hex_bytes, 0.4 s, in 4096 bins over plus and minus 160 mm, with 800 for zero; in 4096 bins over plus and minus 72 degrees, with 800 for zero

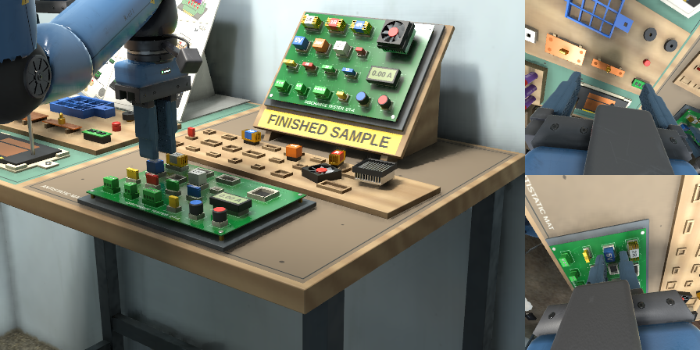R -149 337 1094, 1 100 0, 63 0 77, 23. L -337 260 1370, 5 100 7, 90 -2 -44, 94. Base. Camera 1217, -1 33 94, 100 2 0

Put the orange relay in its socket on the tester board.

6A2ABC7F67FE8027D8C25800800800800800800000800800800
